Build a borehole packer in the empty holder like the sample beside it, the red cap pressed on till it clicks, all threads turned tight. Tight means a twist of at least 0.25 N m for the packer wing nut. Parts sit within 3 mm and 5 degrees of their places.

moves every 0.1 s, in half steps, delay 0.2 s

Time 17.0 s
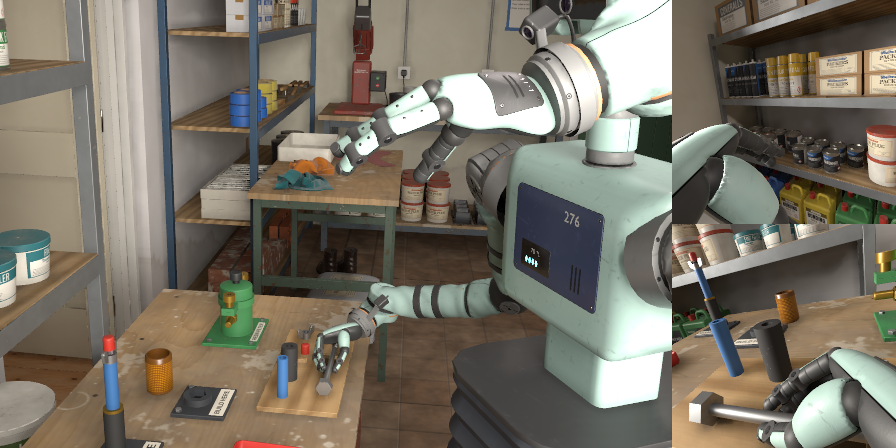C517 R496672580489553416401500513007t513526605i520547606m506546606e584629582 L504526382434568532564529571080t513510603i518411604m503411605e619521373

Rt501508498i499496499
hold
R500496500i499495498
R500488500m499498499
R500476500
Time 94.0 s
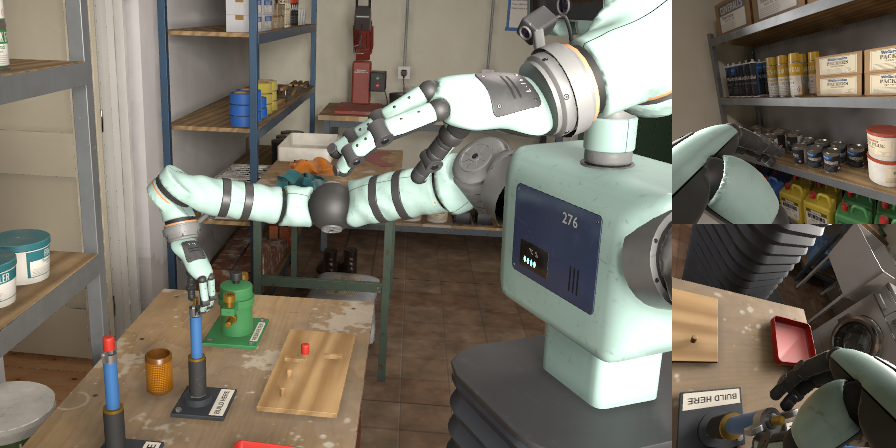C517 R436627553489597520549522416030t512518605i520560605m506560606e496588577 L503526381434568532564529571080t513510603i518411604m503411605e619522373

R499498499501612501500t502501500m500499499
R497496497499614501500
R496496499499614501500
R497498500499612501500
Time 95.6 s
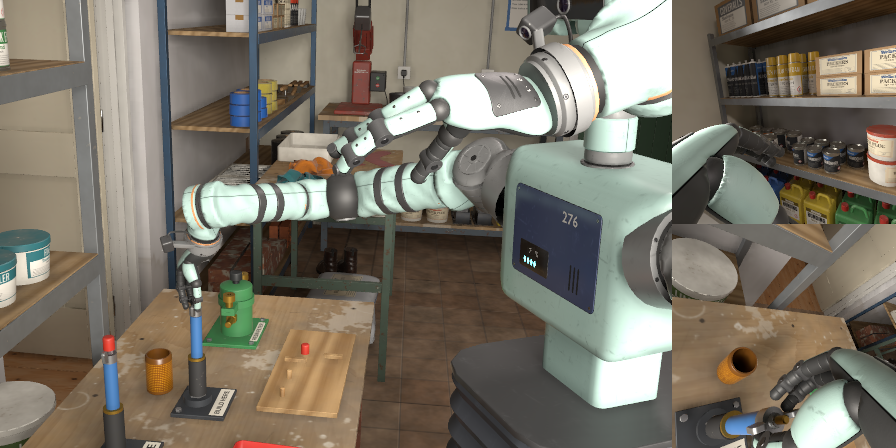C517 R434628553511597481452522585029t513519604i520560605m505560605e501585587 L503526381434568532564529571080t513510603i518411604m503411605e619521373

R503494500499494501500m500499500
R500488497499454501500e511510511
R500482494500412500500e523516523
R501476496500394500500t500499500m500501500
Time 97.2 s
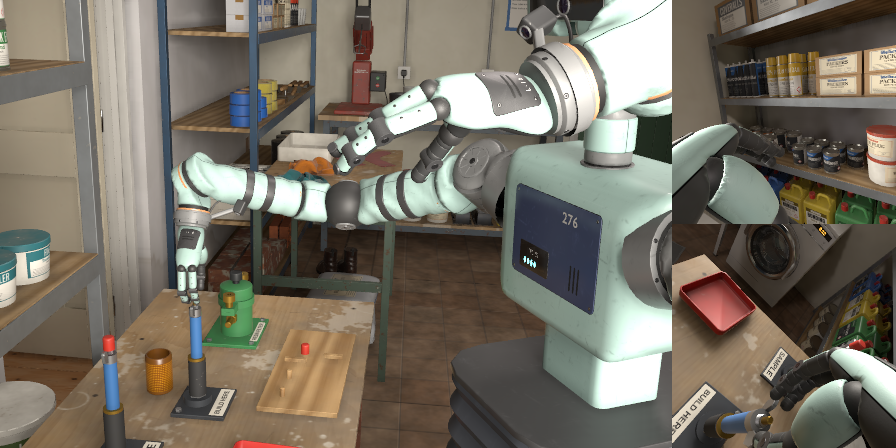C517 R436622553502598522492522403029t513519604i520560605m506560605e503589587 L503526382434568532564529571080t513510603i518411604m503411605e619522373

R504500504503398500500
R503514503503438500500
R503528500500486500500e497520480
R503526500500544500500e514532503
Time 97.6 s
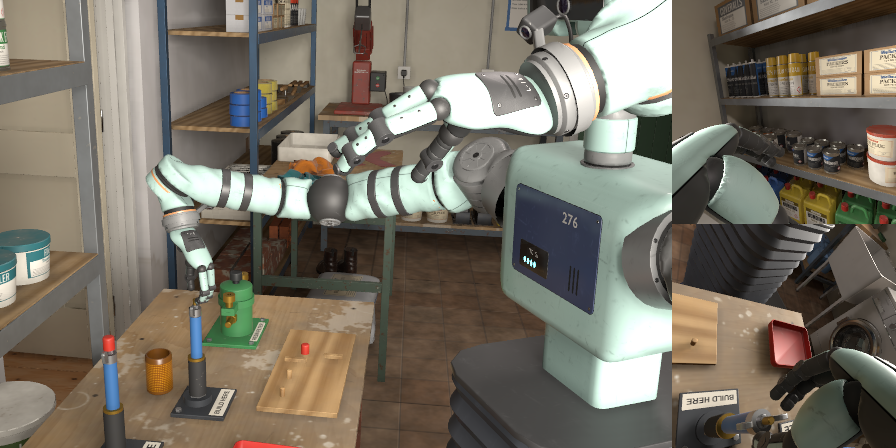C517 R436623554486598517562522425029t513519604i520560605m506560605e495585577 L503526382434568532564529571080t513510603i518411604m503411605e619522373

R501516499503590500500
R501506499501606501500
R499500499499610501500
R499498499500612500500
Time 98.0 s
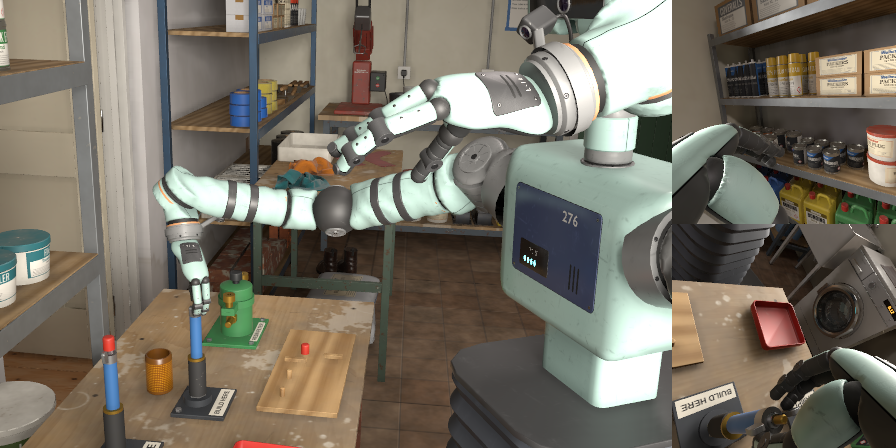C517 R436628553494597522527523406030t513518604i520560605m506560605e498590578 L503526382434568532564529571080t513510603i518411604m503411605e619521373

R496498499500612500500t501504500i499498500m499498500e535516538
R496498499499610501500t501509499i499496499m499496499
R497498500500610503500t501510498i499495499m499495499
R499496501501610501500t501507499m500496499e517498520
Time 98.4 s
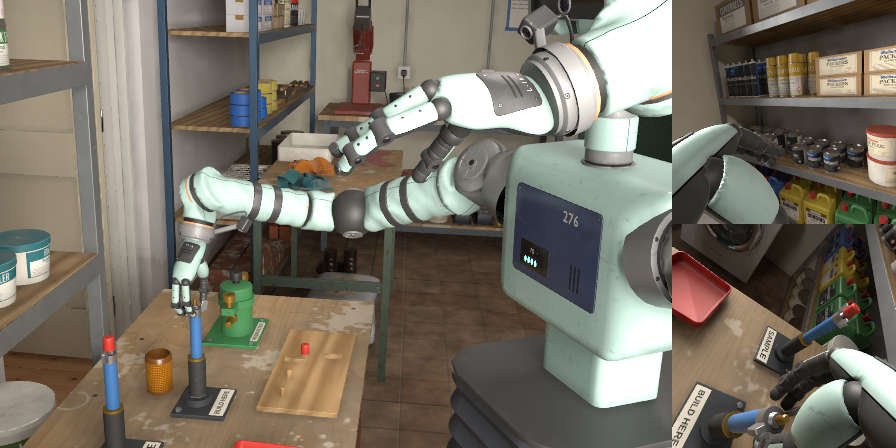C517 R435628553513597520448523418028t512519604i520559605m505560605e506594588 L503526382434568532564529571080t513510603i518411604m503411605e619521373

R499496501499610501500t501503500
R497496503499610501500t501499501m500498500
R499496504499610501500
R499496504500610500500i500501501e480496480
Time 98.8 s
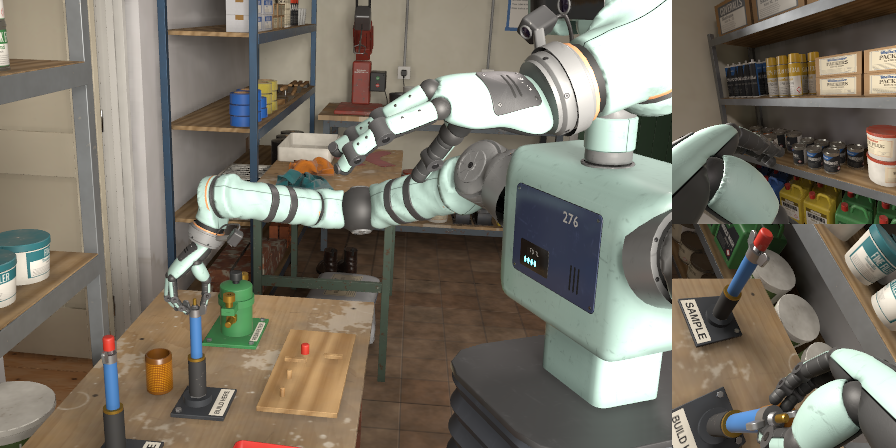C517 R435628553523597504404523484020t512524604i519555604m505558605e510593593 L503526382434568532564529571080t513510603i518411604m503411605e619521373

R501498504500610500500t501500500
R501498504500612500500t501500500
R501494504501596501500t501499500m500499500
R501488501501516501500
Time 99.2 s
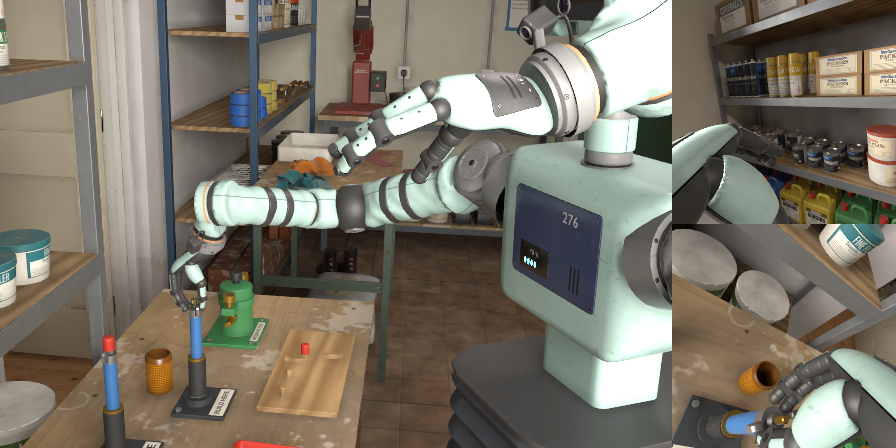C517 R434628553518597486424523561022t512522604i519556605m505558605e506592589 L503526382434568532564529571080t513510603i518411604m503411605e619522373

R501480496500434500500
R504472496499396499500t500498500i501502500m500502500
R506470497497390500500t500497500i501504500m500503500e526506525
R504478496499388501500e520512517
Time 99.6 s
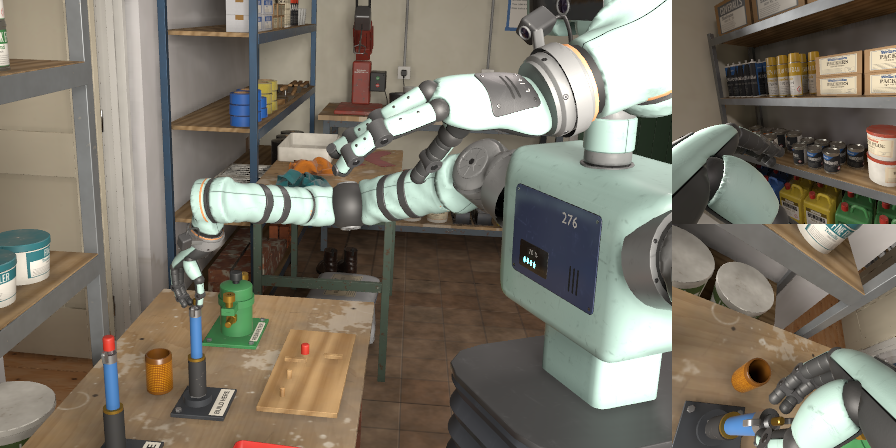C517 R434626553519597488420523556023t513522604i519556605m505557605e504590588 L503526381434568532564529571080t513510603i518411604m503411605e619522373

R503488497500388500500e514510508
R504494499500388500500e506510500
R506496497500388500500
R507500499500388500500
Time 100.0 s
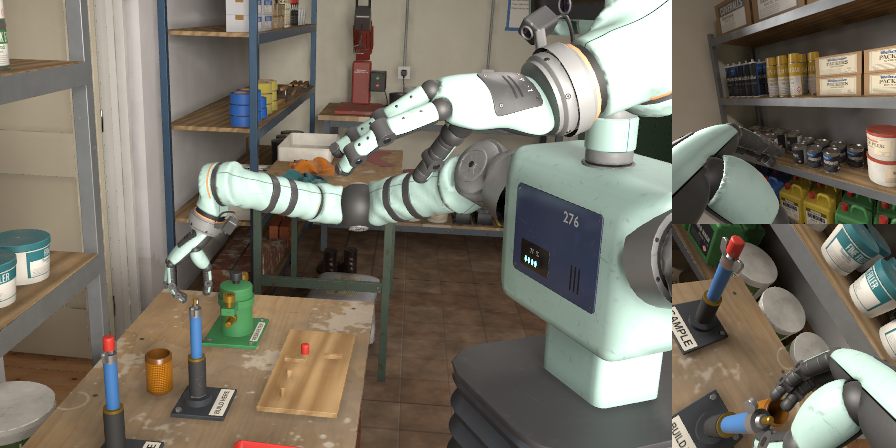C517 R435622553522597506405523477029t513519604i520560605m505560605e508592592 L504526382434568532564529571080t513510603i518411604m503411605e619521373

R507496501500388500500e479502473
R507496501500388500500
R507496501500388500500
R506496503500388500500
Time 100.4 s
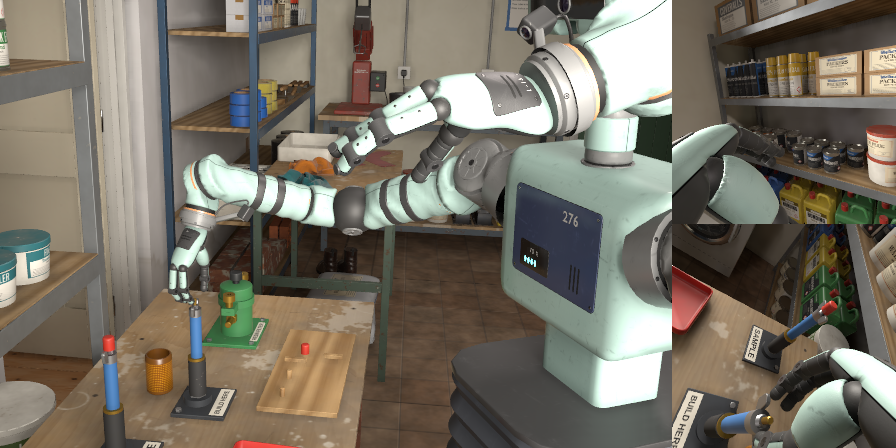C517 R436622553511597520455523413029t513519604i520560605m505560605e506593589 L503526382434568532564529571080t513510603i518411604m503411605e619521373

R507496504501390501500
R507496504501390501500
R504500504500396500500
R501514504501436499500
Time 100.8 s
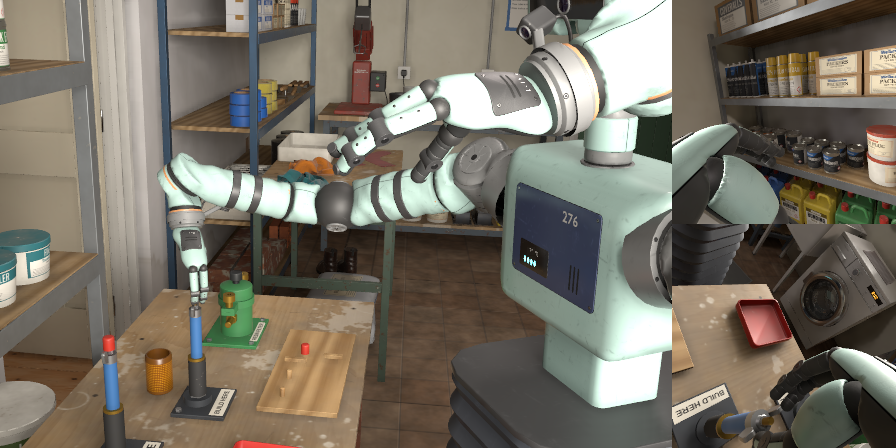C517 R436622553492597521535522409029t513519604i520560605m505560605e499588581 L503526382434568532564529571080t513510603i518411604m503411605e619521373

R501528501503486500500
R501526499501544501500
R503516497501590501500
R501506499500608500500
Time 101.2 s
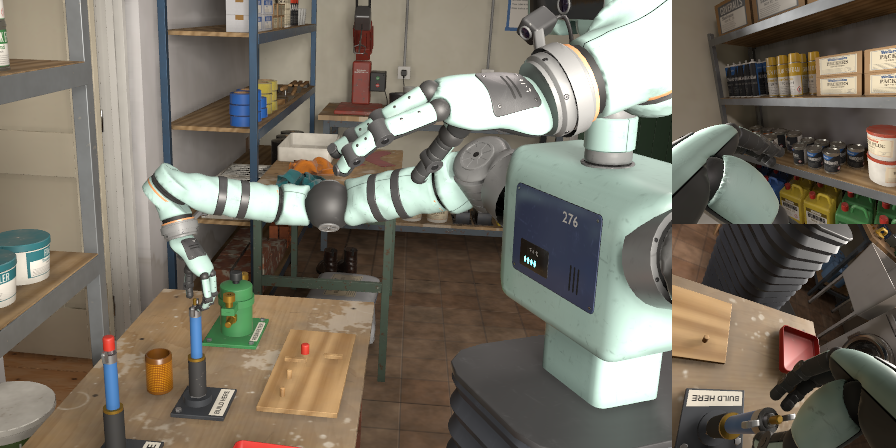C517 R436627554486597517563522426029t513519604i520560605m505560605e495587575 L503526381434568532564529571080t513510603i518411604m503411605e619521373

R499500499499610501500
R499498499499610501500
R497496500500610500500
R496498499500610500500
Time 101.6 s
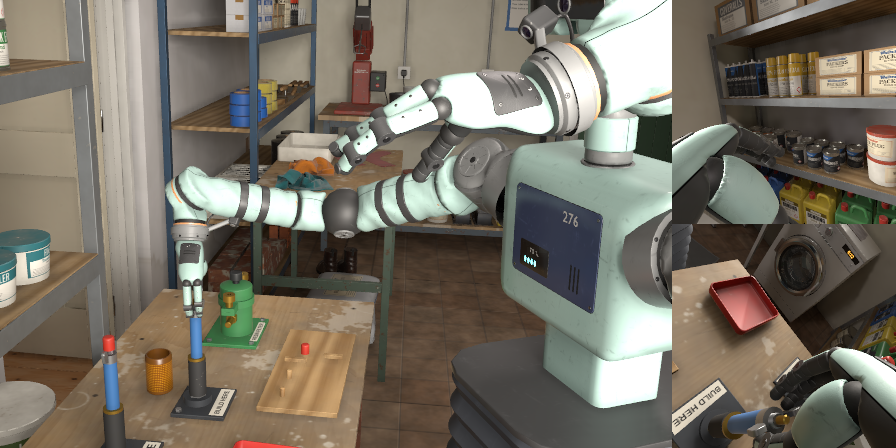C517 R436628553502597523491523403030t512518604i520560605m506561605e502592583 L504526382434568532564529571080t513510603i518411604m503411605e619522373

R497498500499610501500e527504530
R497496503500610503500t502501500m500498500
R497496503499610501500
R499498501499610501500e499494501
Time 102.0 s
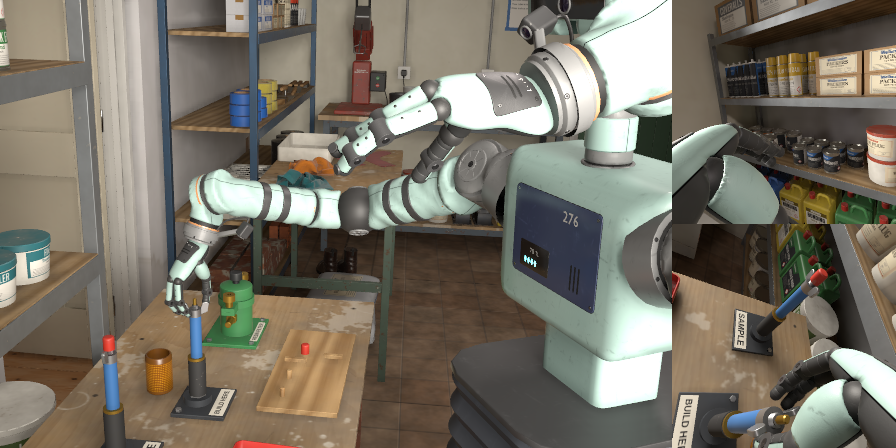C517 R435628553519597514422523442030t512518604i520560605m506561605e508593591 L503526382434568532564529571080t513510603i518411604m503411605e619521373

R499498504500610500500m499498500
R499498504500610500500
R500498506500610500500t504502500
R501498507500612500500m498497500
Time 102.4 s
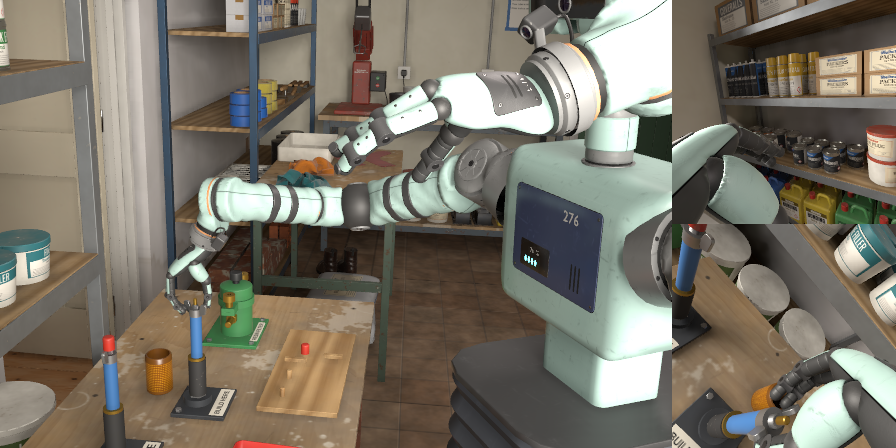C517 R435628553523597496405523519031t510517604i520560605m506561606e509591592 L503526382434568532564529571080t513510603i518411604m503411605e619521373

R503496506501604501500t509504501
R504496504501566501500m498496499
R503498503500526500500t512505501m497495499
Rt517505501
